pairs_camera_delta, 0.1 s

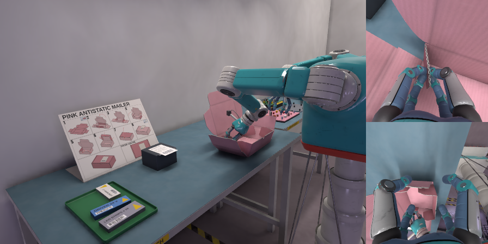R 524 -68 1347, -22 96 19, 3 20 -98, 79, tips 0 -47 123, 47 0 123, 0 46 123, -46 0 123. L 227 87 1226, -56 69 45, -25 -66 70, 3, tips 0 8 123, 8 0 122, 0 -8 122, -8 0 123. Base. Camera 1282, -5 -96 -27

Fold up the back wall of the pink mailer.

R: position x=+32 y=+21 z=+31 rotation rx=-5.1 ry=-4.0 rz=+7.9 grip=+1 thumb thumb_x=+0 thumb_y=+0 thumb_z=+0 index index_x=+0 index_y=+0 index_z=+0 middle middle_x=+0 middle_y=+0 middle_z=+0 ring ring_x=+0 ring_y=+0 ring_z=+0 | L: position x=+0 y=+19 z=+2 rotation rx=+0.2 ry=+1.1 rz=-3.7 grip=-3 thumb thumb_x=+0 thumb_y=-15 thumb_z=-9 index index_x=-21 index_y=+0 index_z=-13 middle middle_x=+0 middle_y=+18 middle_z=-12 ring ring_x=+22 ring_y=+0 ring_z=-14 | base forward=+0 left=+0 turn_left=+0.0
